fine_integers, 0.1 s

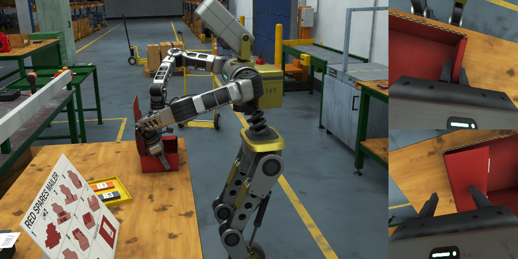R 415 -104 902, 0 0 -100, 2 100 0, 76. L 389 126 827, -41 0 -91, 1 100 0, 11. Base. Camera 392 1756 1514, -7 -95 -31, -100 9 -3
41538,-10417,90216,258,31404,43,7589,38907,12601,82733,-122,-27171,9,1143,0,0,0

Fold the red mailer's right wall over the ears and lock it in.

41636,-10116,89616,265,31394,29,7644,38645,12497,82304,-123,-26929,11,840,-2,-1,0
